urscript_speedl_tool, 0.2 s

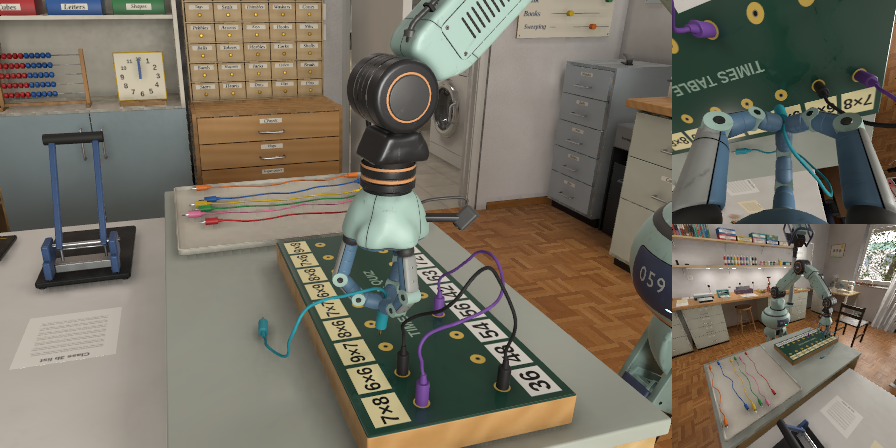R 54 338 588, -1 100 1, -49 0 -87, 2, tips 0 -11 133, 7 6 133, -6 3 132. Base. Camera 436, 0 37 93, 100 0 0

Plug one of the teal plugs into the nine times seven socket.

speedl(in_tool([0.040, -0.004, 0.022, 0.00, 0.00, 0.00]), a=5)
rq_move(255)
set_thumb([0.000, 0.000, 0.000])
set_index([0.000, 0.000, 0.000])
set_middle([-0.006, 0.002, 0.001])
set_base([0.000, 0.000, 0.00])
